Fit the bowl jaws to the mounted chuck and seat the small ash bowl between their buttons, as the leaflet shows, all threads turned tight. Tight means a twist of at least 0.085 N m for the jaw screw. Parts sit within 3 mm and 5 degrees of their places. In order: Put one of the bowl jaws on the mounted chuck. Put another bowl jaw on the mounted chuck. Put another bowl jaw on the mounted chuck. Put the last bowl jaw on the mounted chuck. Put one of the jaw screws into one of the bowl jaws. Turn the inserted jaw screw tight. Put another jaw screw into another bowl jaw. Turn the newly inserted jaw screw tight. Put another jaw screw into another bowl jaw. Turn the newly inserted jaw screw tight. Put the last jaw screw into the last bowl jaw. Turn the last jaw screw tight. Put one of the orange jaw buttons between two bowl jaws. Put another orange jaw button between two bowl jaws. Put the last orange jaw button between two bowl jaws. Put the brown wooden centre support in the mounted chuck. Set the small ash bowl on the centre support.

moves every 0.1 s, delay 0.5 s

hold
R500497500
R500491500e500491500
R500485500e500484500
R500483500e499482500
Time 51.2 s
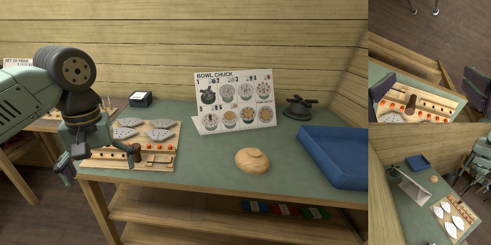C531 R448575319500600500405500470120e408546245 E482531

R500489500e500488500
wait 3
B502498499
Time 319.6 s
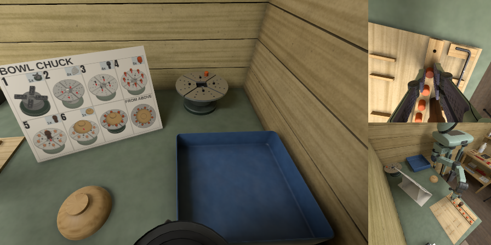C545 R338603284499600499531500405016e409558229 E498545

R509469505
R519466509
R534466518500501500500
R548468525
R554474529500501499500
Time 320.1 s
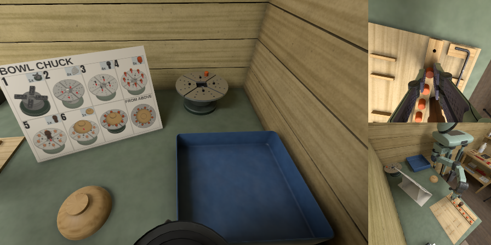C545 R338602284499600499531500405015e409557230 E498545

R556479530501501498500
R558481532
R558484532
R557486532500501499500
R557488533
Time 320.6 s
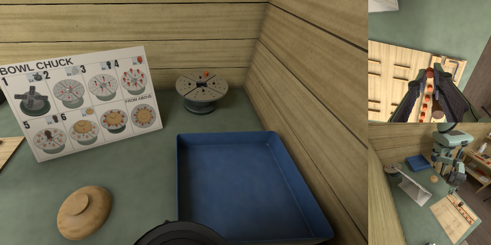C545 R353584292498600499530500405015e412548228 E498545

R558489535501501499500e499494519
R559489536501501499500e497497525
R559491535e497497530
R558492536500501499500e497499535
R558493537500502499500e499499539
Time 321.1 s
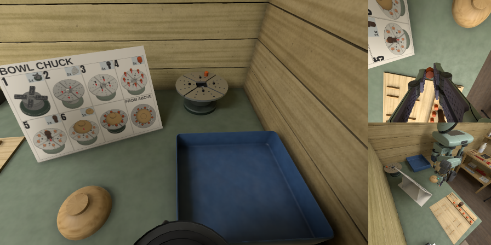C545 R383574309499600500529500404015e414541228 E498545

R557494537e501499543
R558495538501501499500e503500546
R557496538501501499500e507498548
R555497538
R555498540501501500500
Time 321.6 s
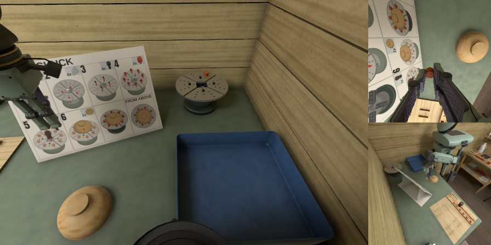C545 R415569328499600500527501404015e413538242 E498545

R555499541e520497552
R553500541501501500500
R552502543501501499500
R552503544
R551504545502501500500
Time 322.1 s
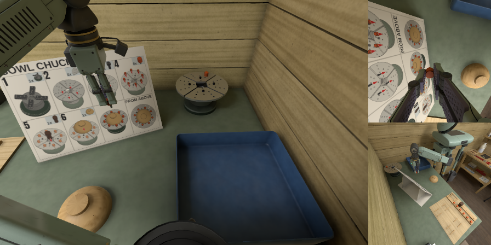C545 R445566348500600501525501403015e417536267 E498545

R549506547502501500500
R546508549
R543511551502501500500
R537515552
R532518553
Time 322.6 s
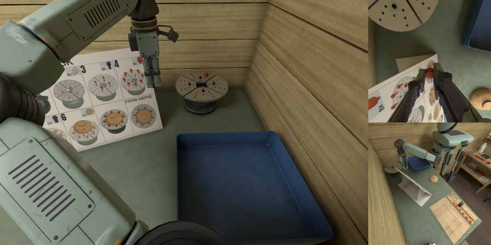C545 R474567370500600500523500403015e432534296 E498545

R522518549
R513518541502501500500
R505514530
R500510519
R498505511501500501500
